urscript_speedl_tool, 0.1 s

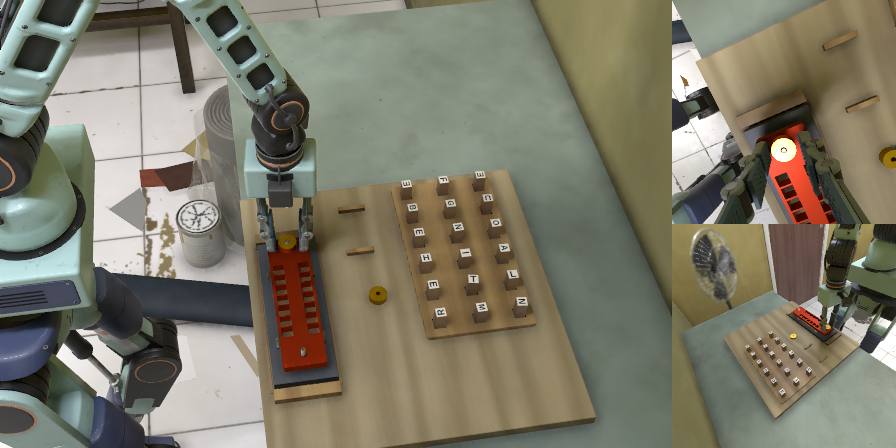R -77 1082 842, 0 100 0, 100 0 0, 35. Base. Camera 1162, 0 78 62, 100 0 0

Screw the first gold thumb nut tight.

speedl(in_tool([0.000, 0.000, 0.000, 0.00, 0.00, -2.06]), a=5)
rq_move(190)
set_base([0.000, 0.000, 0.00])
